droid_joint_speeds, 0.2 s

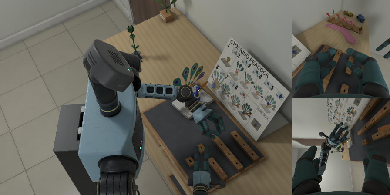R joints 1 29 -47 95 111 -38 76, 327 61 216, 11 97 -20, 4 -21 -98, 112, tips 19 -66 131, 19 66 131, -19 66 131, -19 -66 131. L joints -28 22 6 101 89 -46 18, 400 219 172, 61 -64 -47, -64 -74 18, 24, tips 19 20 131, 19 -20 131, -19 -20 131, -19 20 131. Torso joints 929. Base. Camera 310 -729 1669, -12 61 -78, 99 2 -14

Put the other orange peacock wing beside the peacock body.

[0.00, 0.00, 0.00, 0.00, 0.00, 0.00, 0.00, 0.00, 0.000, 0.000, 0.000, 0.000, 0.000, 0.000, 0.000, 0.000, 0.000, 0.000, 0.000, 0.000, 0.30, -0.30, -0.18, -0.63, 0.43, -0.34, -1.26, 0.78, 0.000, 0.000, 0.000, 0.000, 0.000, 0.000, 0.000, 0.000, 0.000, 0.000, 0.000, 0.000, 0.000, 0.000, 0.000, 0.00]
